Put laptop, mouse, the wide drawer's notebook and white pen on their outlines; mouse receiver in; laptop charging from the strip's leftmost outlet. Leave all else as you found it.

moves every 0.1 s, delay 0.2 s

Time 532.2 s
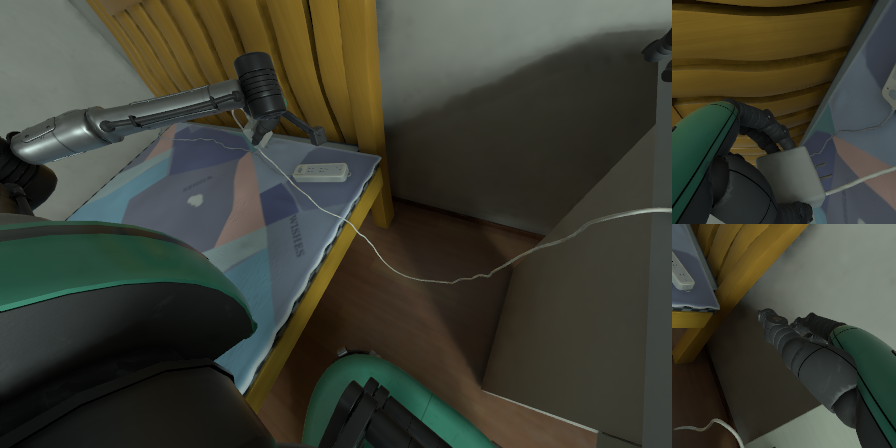C553 R561536283495598521477479595023t568588586i531622614m505630621r480623615l456604600e614526185 L440560366424562521473500404047t515486625i524425625m507424625r490457556l478458551e395510296 E539535

hold
L500502501
L501514511i495533489m497529488
L502527521500499500500
L501536528
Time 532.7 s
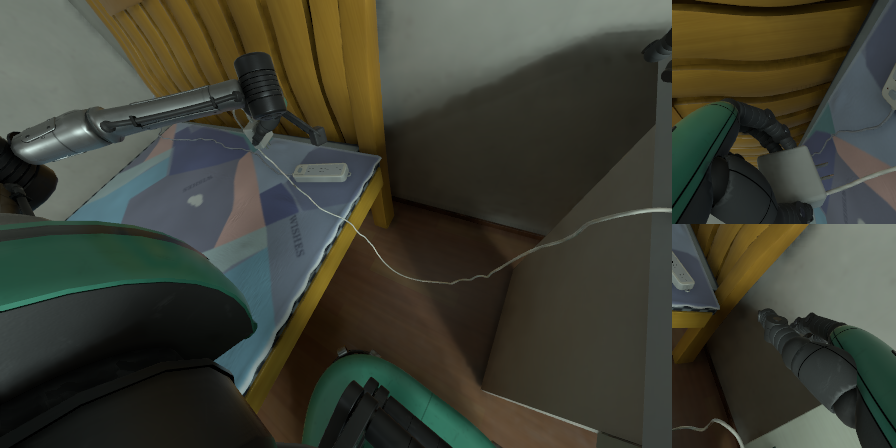C553 R561536283495598521477479595023t568588586i531622614m505630621r480623615l456604600e614526185 L440560367424562521473500404047t516486625i526425625m509424625r490457556l478458551e395512297 E539535

L501537528
L502536528501500501500
L502536528
L502536529501500501500
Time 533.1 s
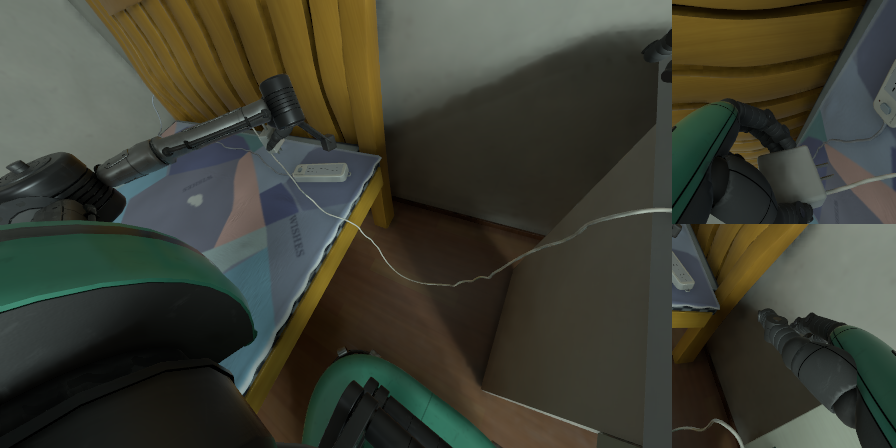C553 R561536283495598521477479595023t568588586i531622614m505630621r480623615l456604600e614526185 L440575378424562520475500403047t516486625i525425625m510424625r490457556l478458551e399536301 E539535

L503535528
L504533524t510436464m495529488
L505530521
L505526517
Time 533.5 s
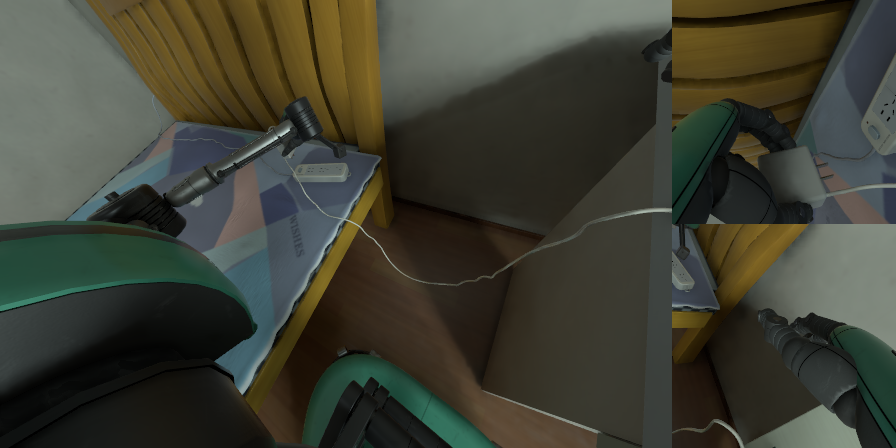C553 R561536283495598521477479595023t568588586i531622614m505630621r480623615l456604600e614526185 L441591390423561519476499403047t516486625i525425625m509424625r490457556l478458551e407552303 E539535

L506524513
L507523511
L507522510501500500500
L504514506
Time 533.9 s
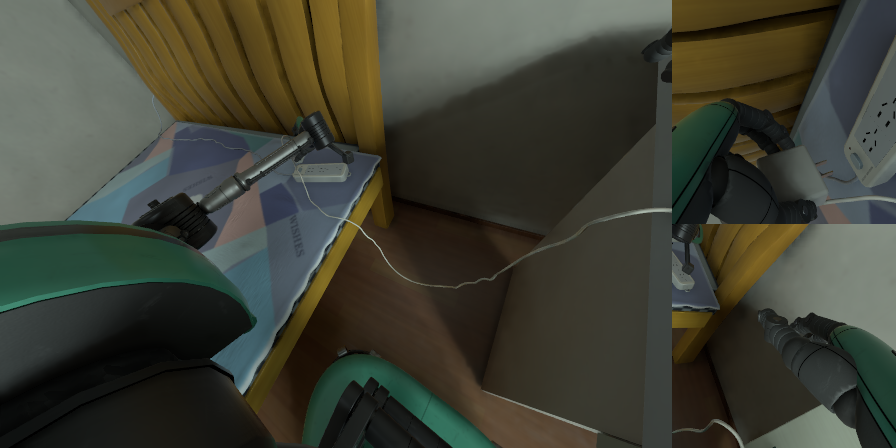C553 R561537283495598521477479595023t568588586i531622614m505630621r480623615l456604600e614526185 L444602396423561519475500403047t520486625i524424625m507425625r490457556l478458551e414559304 E539535

hold
Lt504437464m499529487
hold
hold
